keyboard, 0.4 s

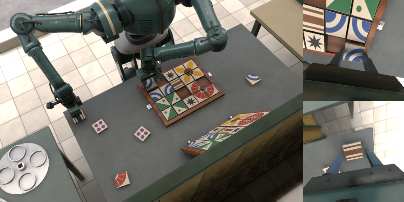R -396 1186 617, 0 100 1, -50 0 87, 70. L -48 1170 777, 1 100 0, -86 0 -51, 55. Base. Camera 1220, -3 87 50, 100 3 0

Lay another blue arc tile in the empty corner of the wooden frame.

R> a2 f12 s2 L> f16 s2 i1 x8
